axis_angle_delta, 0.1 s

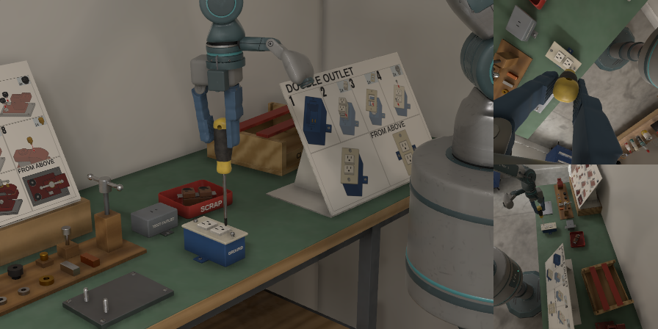R 335 372 1099, -3 -2 -100, -88 -47 3, 31. Base. Camera -756 1248 1555, 72 -60 -34, -65 -76 -1

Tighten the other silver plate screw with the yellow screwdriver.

position: -0.6 -0.3 -0.1; rotation: -0.02 0.00 1.00 27.5; gripper: 0.0
base: 0.0 0.0 0.0
